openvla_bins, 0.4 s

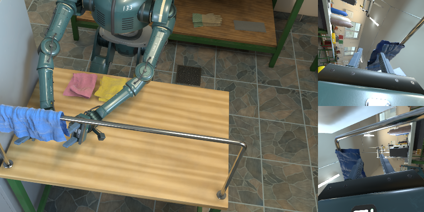R -526 110 1393, -24 33 -91, -22 90 38, 50. L -342 121 1392, -30 31 -90, 26 -88 -39, 49. Base. Camera 2210, 7 -61 -79

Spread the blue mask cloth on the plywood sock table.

129 125 115 128 128 128 116 128 125 114 128 128 128 114 128 128 128
